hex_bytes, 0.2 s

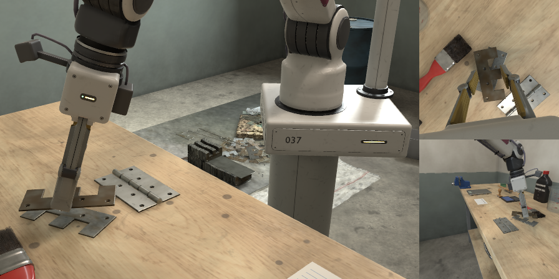R -195 338 590, -32 95 -5, -13 1 99, 53. Camera 391, 0 42 91, 100 0 0

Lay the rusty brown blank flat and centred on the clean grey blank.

8027F1883800800800B2A
